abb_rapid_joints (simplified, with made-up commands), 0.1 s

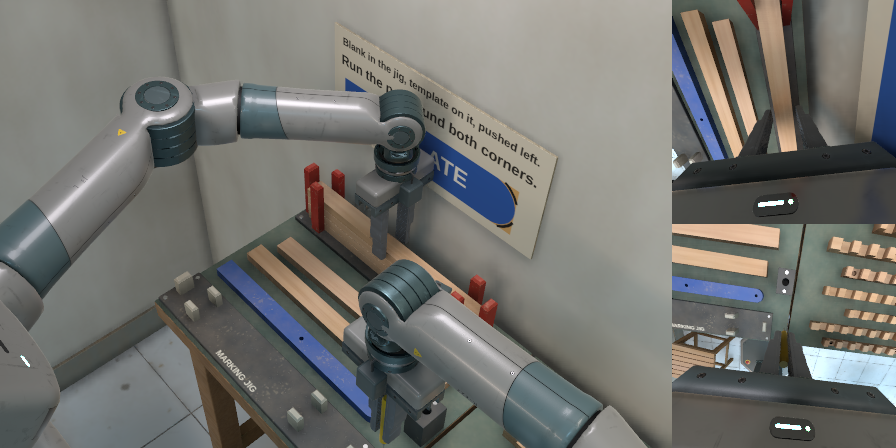R joints 95 26 -88 119 -83 92 -86, 480 -58 936, -2 0 -100, -1 -100 0, 12. L joints 95 26 -99 68 97 -85 -48, 747 202 888, 0 0 -100, 100 1 0, 44. Torso joints 631. Base. Camera 86 -416 1861, 46 52 -72, 75 -66 -1
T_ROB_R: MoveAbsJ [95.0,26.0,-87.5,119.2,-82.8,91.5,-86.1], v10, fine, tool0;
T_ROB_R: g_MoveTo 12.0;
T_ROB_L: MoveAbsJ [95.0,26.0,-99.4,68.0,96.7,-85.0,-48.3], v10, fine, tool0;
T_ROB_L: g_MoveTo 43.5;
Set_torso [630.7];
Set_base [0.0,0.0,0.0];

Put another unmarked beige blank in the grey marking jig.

T_ROB_R: MoveAbsJ [95.0,25.9,-87.5,119.2,-82.8,91.5,-86.0], v10, fine, tool0;
T_ROB_R: g_MoveTo 0.3;
T_ROB_L: MoveAbsJ [97.5,29.1,-98.7,75.5,97.4,-86.7,-43.9], v300, fine, tool0;
